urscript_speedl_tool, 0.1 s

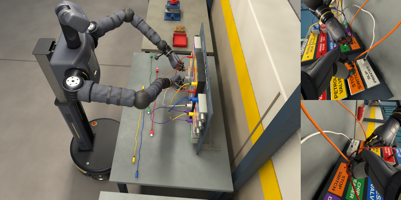R 222 1160 1035, 81 57 -13, 16 0 99, 1, tips 15 36 125, 16 58 127, 6 45 63, -10 43 56, -22 42 51. L 231 1119 1178, 82 57 0, -1 0 100, 2, tips 16 -36 125, 15 -60 126, 7 -45 63, -10 -43 56, -22 -41 51. Base. Camera 1260, 0 78 62, 100 0 0

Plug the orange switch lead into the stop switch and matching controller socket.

speedl(in_tool([0.034, 0.025, 0.041, -0.17, -0.03, -0.07]), a=5) # right
rq_move(255) # right
set_thumb([0.000, 0.000, 0.000]) # right
set_index([0.000, 0.000, 0.000]) # right
set_middle([0.000, -0.002, -0.013]) # right
set_ring([0.000, 0.000, 0.000]) # right
set_little([0.000, 0.000, 0.000]) # right
speedl(in_tool([-0.005, -0.054, 0.008, 0.15, 0.01, 0.10]), a=5) # left
rq_move(255) # left
set_thumb([0.000, 0.000, 0.000]) # left
set_index([0.006, 0.019, -0.010]) # left
set_middle([0.000, 0.000, 0.000]) # left
set_ring([0.002, 0.002, 0.014]) # left
set_little([-0.004, 0.000, 0.010]) # left
set_base([0.000, 0.000, 0.00])
